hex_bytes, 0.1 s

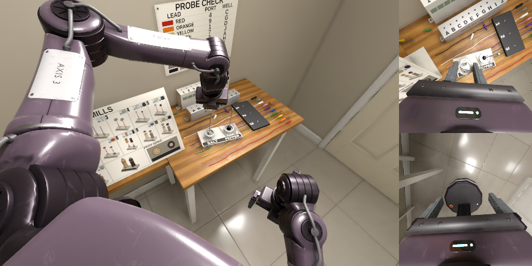R 221 585 154, 0 100 0, 84 0 -55, 110. L 46 460 538, 3 89 45, 100 0 -7, 34. Base. Head 33 49. Camera 675, 0 76 65, 100 0 0

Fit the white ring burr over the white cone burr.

8008008008008008000007FC80381E800800800B9A800800800800800
